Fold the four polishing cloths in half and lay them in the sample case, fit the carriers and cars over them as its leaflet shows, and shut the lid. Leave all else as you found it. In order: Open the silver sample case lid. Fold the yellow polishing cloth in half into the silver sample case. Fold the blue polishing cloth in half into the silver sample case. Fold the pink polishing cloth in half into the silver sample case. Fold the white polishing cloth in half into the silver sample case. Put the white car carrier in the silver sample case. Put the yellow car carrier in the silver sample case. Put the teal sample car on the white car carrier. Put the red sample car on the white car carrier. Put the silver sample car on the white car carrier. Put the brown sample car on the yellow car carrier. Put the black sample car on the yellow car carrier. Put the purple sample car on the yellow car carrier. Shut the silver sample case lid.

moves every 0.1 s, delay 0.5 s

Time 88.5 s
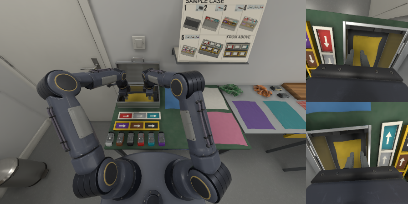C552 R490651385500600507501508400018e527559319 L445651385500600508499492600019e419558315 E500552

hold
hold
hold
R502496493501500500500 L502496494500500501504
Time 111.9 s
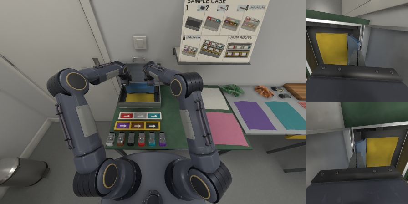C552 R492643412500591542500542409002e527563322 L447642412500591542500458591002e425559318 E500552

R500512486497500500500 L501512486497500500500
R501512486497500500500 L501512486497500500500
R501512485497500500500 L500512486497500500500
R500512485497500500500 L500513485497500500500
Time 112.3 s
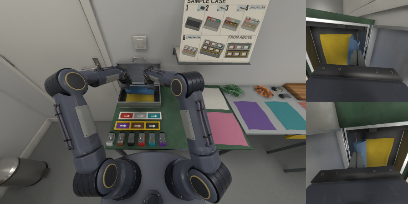C552 R492648407500591542500542409002e527561321 L447648407500591542500458591002e424557317 E500552

R500512486496500500500 L501513485496500500500
R500513486495500500500 L501512486495500500500
R501513486495500500500 L501512486495500500500
R501513485495500500500 L500513485495500500500
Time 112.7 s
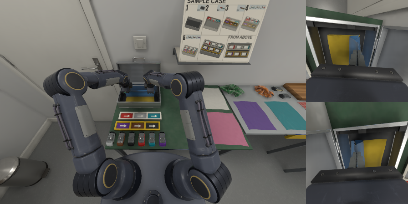C552 R492654401500593537500537407002e527560320 L447654402500593538500462593002e424557317 E500552

R501511484494500500500 L500512485494499500500
R501511484494500500500 L500511484494500500500
R501512485494500500500 L501511485494500500500
R500511485493500501500 L501511485494500500500
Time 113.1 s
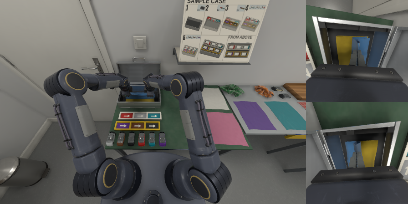C552 R492660396500595531500531405002e527561321 L447660396500595531500469595002e424558318 E500552

R500509488494500501500 L501509488494500500500
R501507491495500500500 L501507491495500500500
R500505494496500500500 L500505494496500500500
R500503496 L500502497498500500500
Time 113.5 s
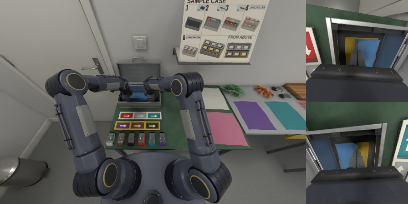C552 R492665389500597523500523403002e527563322 L447665390500597523500477597002e423560319 E500552

R501501498499500500500 L501500498
L501500498
hold
hold
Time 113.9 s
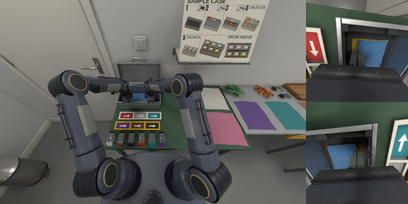C552 R492669385500599515499515401002e528565324 L447669386500599515500485599002e423562320 E500552

R500499499500500500511 L500499499500500500511
hold
hold
hold
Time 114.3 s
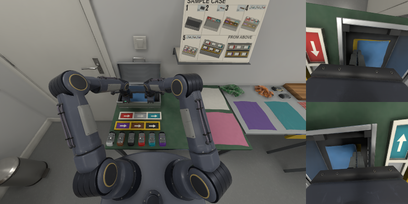C552 R492669385500599514499514401002e528565324 L447670385500599515500485599002e423562320 E500552

R501499499
hold
L501499499
hold
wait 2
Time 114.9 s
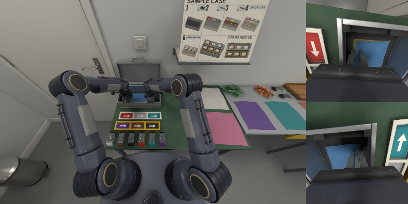C552 R492669385500599514499514401013e528565324 L447669385500599515500485599013e423562320 E500552

L501498499
R500495499 L500495499499500500500
R500489499500499500500 L500490499498500500500
R500482499498499500500e500495496 L500482499497500500500
R501476498497500500505e501493495 L501475498497500501505
R501471498e504491495 L501471498498500501500
R501470498498500500508 L501470498499500500508
R500472498 L500471499499500500500
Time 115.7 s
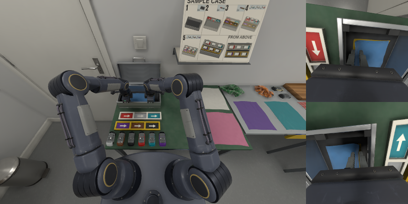C552 R492667385500599514500514401013e529564324 L447668385500599513500487599013e422562320 E500552

R500477498499500500509 L500476499499500500507
R500483499 L501483498499500500500
R501489499 L501489498
L501495499
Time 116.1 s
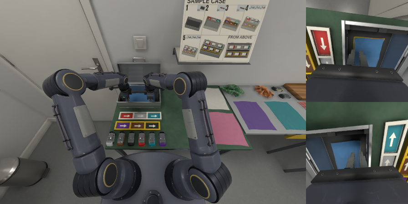C552 R492656385500599510500510401013e530560321 L447656385500600510500490600015e422557316 E500552

hold
hold
R500499499
hold
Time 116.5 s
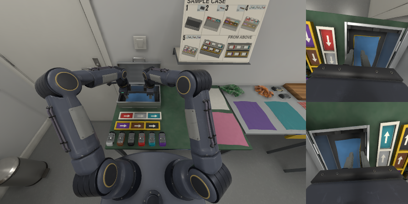C552 R492648384500600509500509400022e531557319 L447648385500600509500491600022e422555314 E500552

R502498495500500500503 L501498496500500500503
R504496489 L503496490
R508494481500500500508 L507494481500500500508
R512493473 L512493472
R519494469499501500503 L518495468500500500503
R525498469 L524498469
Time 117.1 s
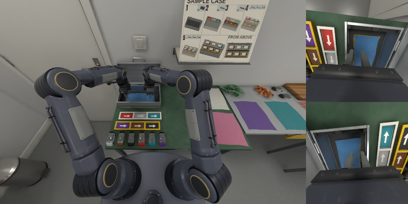C552 R492648384500600509500509400022e532557319 L447648384500600508500492600022e422554313 E500552

R531502470499500500503 L530502470499500500503
R535504471 L535504472
R538504473499500500500 L538504473499500500500
R538504475 L538504475
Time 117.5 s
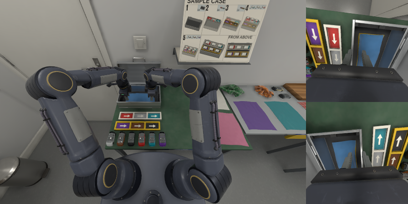C552 R496646375500600509500509400033e537549312 L451646375500600508500492600033e422549307 E500552

R538504476498500500504 L538504476499500500504
R538504477 L538504477498500500500
R539504479 L538504478
R539505480499500499500 L539505479499501499500
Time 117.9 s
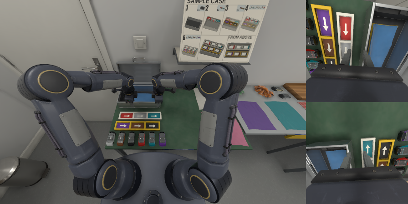C552 R510647363500600508500508400036e547542304 L464647363500600508500492600036e428545305 E500552

R539504481498500499503 L539505480499500499503
R539504481 L539504482499500500500
R539505482499500500500 L539504483499500500500e524507510
R541505482 L541505483e525508510
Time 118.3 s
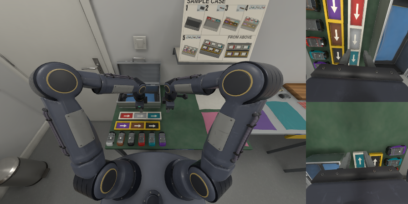C552 R526649353500600506500506400040e557538297 L481649353500600506500494600040e436544306 E500552

R541505484499501500500 L540506485499501500500e528508508
R540506484498501500500 L540506485498501500500
R540506485498501500503 L541506486498501499503
R540507485498502500500 L542507487498502499500
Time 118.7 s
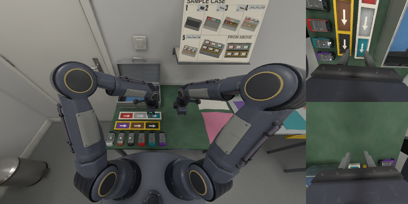C552 R544651345500600505500505400043e566537291 L498651345500600505500495600043e447546309 E500552

R537506486 L538506489
R534505488499501499500 L533506491499501500500
R526504491499501499500 L526504493
R516503495 L517503496500501499500
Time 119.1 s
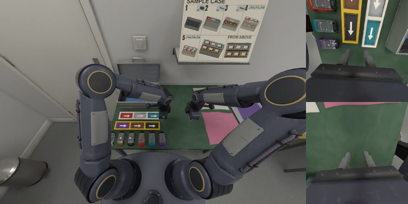C552 R562654338500600502499502400043e573537285 L516654339500600502501498600043e460550313 E500552

R508501497 L509501497500501499500
hold
R500499499
hold
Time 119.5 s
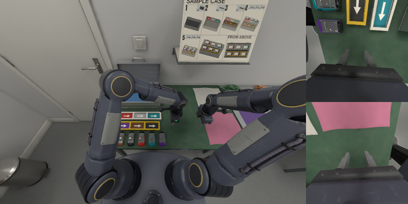C552 R578657333500600500497500400046e577538283 L532657334499600500503500600046e471555314 E500552

hold
hold
hold
R498499500 L498500500
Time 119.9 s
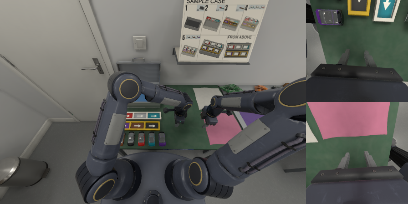C552 R581658332500600500496500400046e578538283 L536658334500600500504500600046e473556314 E500552

R497499500
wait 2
L499499499
hold
B500493500
B500482500
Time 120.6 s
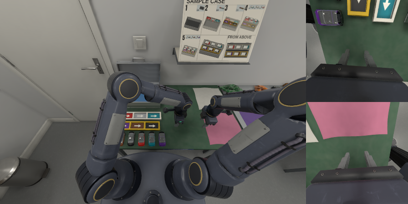C552 R581658332500600500496500400046e578538283 L535658334500600500504500600046e473556314 E500552

B500469500
B500458499
B500450499
B500442499
B500440499
B500437500
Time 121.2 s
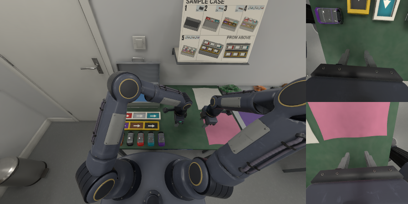C552 R581658332501600500496500400046e581538283 L536658334500600500504500600046e476556314 E500552

B499438500
B499443499
B500449499
B500457499
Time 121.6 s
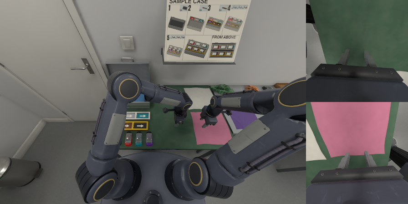C552 R581658332500600500496500400046e581538283 L535658334500600500504500600046e477556314 E500552

B500468499
B500480500
hold
hold
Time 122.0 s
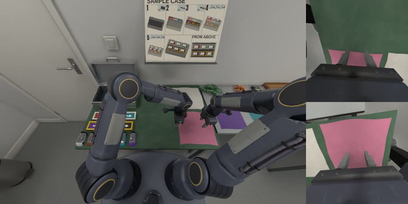C552 R580658332500600500496500400046e580538283 L535658334500600500504500600046e475556314 E500552

hold
R501500499
hold
hold
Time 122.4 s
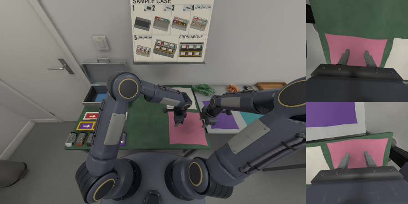C552 R580658332500600500496500400046e576538283 L534658334500600500504500600046e471556314 E500552

hold
R499504499 L499504499
R499509499 L499509499
R500516498 L499516498
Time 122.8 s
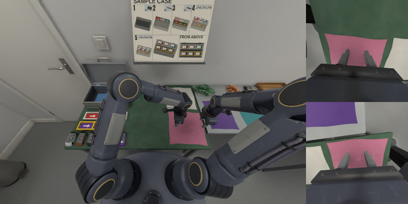C552 R581658332500600500496500400046e578538283 L535658334500600500504500600046e473556314 E500552

R500522498 L499522498
R500524498 L500524498
R499521499 L500521499
R499514499 L499514499501499500500
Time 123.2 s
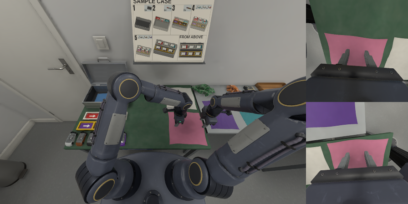C552 R581659332500600500496500400046e578539285 L535659334500600500504500600046e474557315 E500552

R499509499 L499509498
L499503499
hold
hold
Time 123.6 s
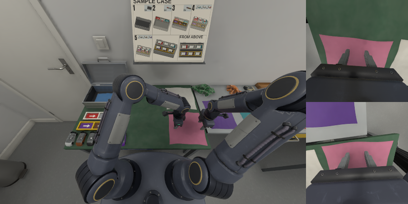C552 R581669332500600500496500400046e579543293 L535669333500600500504500600046e477561317 E500552

hold
R499500499 L499500499
R499501499 L499502499
R500501499 L499503499
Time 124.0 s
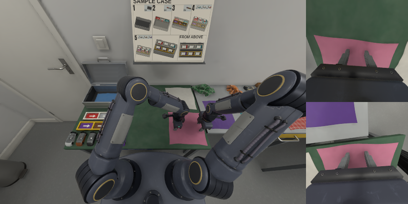C552 R581673332500600500496500400046e579544296 L535673333500600500503500600046e478562317 E500552

R500501499 L500502499
R499502499 L500502499
R499502499 L499502499
R499501500500500500493 L499502499500500500493
hold
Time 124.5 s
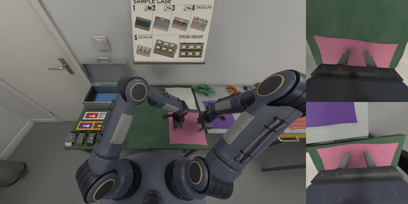C552 R581673332500600500496500400046e579545296 L535673333500600500503500600046e479563317 E500552

hold
R499501499 L499502499500500500504
hold
hold
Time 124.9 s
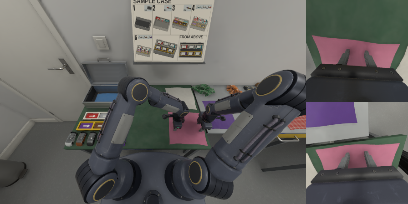C552 R581674332500600500496500400046e579545297 L536674333500600500503500600046e479563318 E500552

R499502499500500500494 L499502500500500500494
hold
R499501499
hold
hold
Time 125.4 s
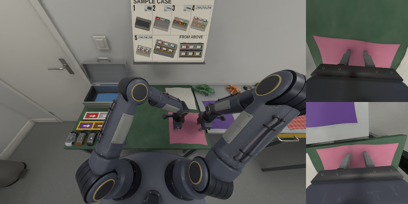C552 R581674332500600500496500400040e580545297 L536674333500600500503500600040e479563318 E500552

hold
R499501499500500500494 L498502499500500500494
hold
hold
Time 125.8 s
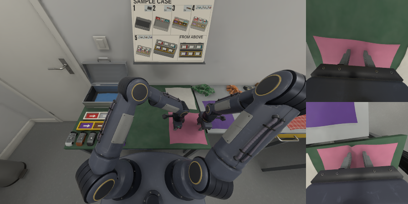C552 R581674332500600500496500400034e580545297 L536674333500600500503500600037e479563318 E500552

hold
R499502499500500500494 L498502499500500500494
hold
R499501499 L499502499500500500497
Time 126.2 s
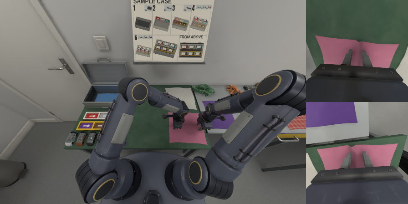C552 R581674332500600500496500400033e579545297 L536674333500600500503500600029e479563318 E500552

hold
R499501499500500500494 L498502499500500500496
hold
R499502499500499500497 L498503499500500500497
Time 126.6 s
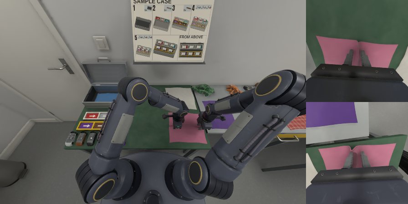C552 R581674332500600500496500400024e579545297 L536674333500600500503500600024e479563318 E500552

hold
R499501499500500500496 L499502499500500501496
hold
R499501498500500500497 L499502499500500500497
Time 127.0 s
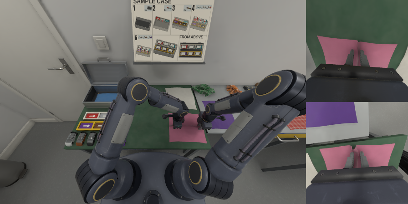C552 R581674332500600500496500400018e579545297 L536674333500600500503500600018e479563318 E500552

hold
R499502499500500500497 L498503499500500500497
L498502499
R499501499500500500503
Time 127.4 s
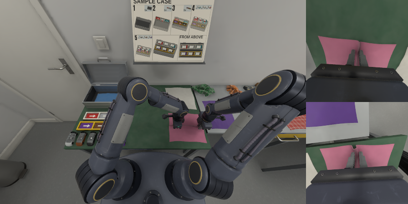C552 R581674332500600500497500400013e579545297 L536674333500600500503500600013e479563318 E500552

hold
R499501499500500500495
L498503498
hold
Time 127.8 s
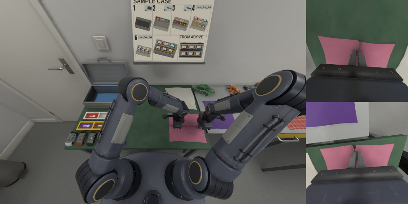C552 R581674332500600500497500400005e579545297 L536674334500600500503500600006e479563318 E500552

hold
L499502498
R499502499
hold
L498503498
R499501499
hold
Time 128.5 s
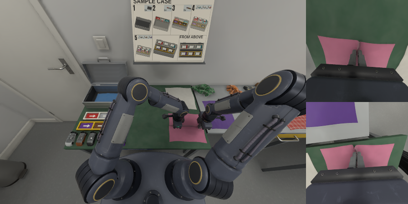C552 R581674332500600500497500400002e579545297 L536674334500600500503500600006e479563318 E500552

L498502498
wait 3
L499503498
hold
hold
R499502499 L498502498
hold
hold
R499501498 L498503498
hold
hold
L498502498
hold
R499502499
L498503498
hold
R499501499
hold
hold
L499502498
hold
hold
L498503498
R499502499
hold
L498502498
R499501499
L499503498
hold
hold
L498502498
R499502499
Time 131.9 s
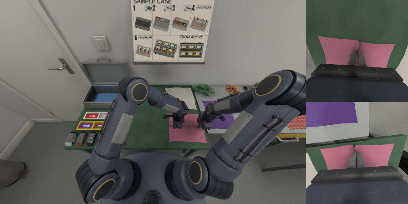C552 R581674332500600500497500400002e579545297 L536674334500600500503500600006e479563318 E500552

hold
L499503498
R499501499
hold
hold
L498502498
hold
R499502499
hold
R499501499 L499503498
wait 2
R499498499 L498500498
R499494498 L498496498
R499487498 L499489498500500500495
R499482499 L499482499
R500476500 L499476499
R500472500 L499472499
R499470499 L500469499
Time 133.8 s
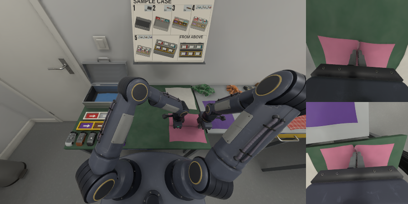C552 R581673332500600500497500400002e579544296 L535674333500600500503500600005e479563317 E500552

R499469499 L500469499
R499469500 L499469499
R499469499 L499469500
R499469499 L499469499
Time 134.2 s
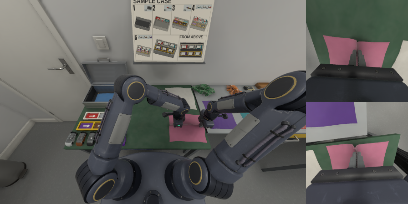C552 R581665332500600500497500400002e578540287 L535665333500600500503500600002e475558315 E500552

R498469500500499501500 L498469499
R495467502501499501500 L495468501501500500500
R492467503502499500500 L492467502502499500500
R488469504 L489469502502499500500
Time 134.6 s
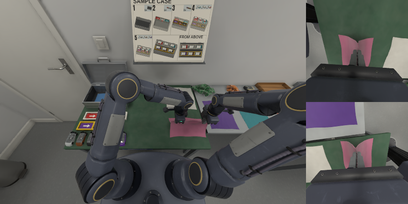C552 R581651332500600500497500400002e577535276 L535652333500600500503500600002e471552311 E500552

R486473505502499500500 L486473503502499500500
R483478507503499500500 L483478506503499500500
R480482509503499500500 L480482507503499500500
R478486510503499500500 L477485508503499500500
